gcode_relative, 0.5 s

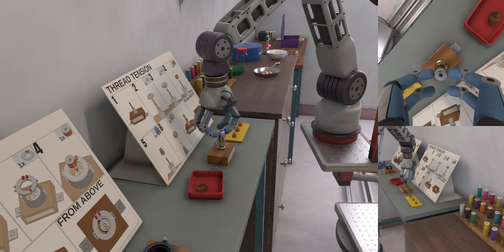R 756 310 73, 0 0 -100, 82 57 0, 22, tips 18 -19 131, 18 19 130, -18 19 131, -18 -19 130. Base. Camera 729 1150 484, 12 -90 -41, -99 -10 -7

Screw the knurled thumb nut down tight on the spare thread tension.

G91 G1 X6.6 Y16.5 Z0.2 A0.0 B0.0 C60.0 S22.7
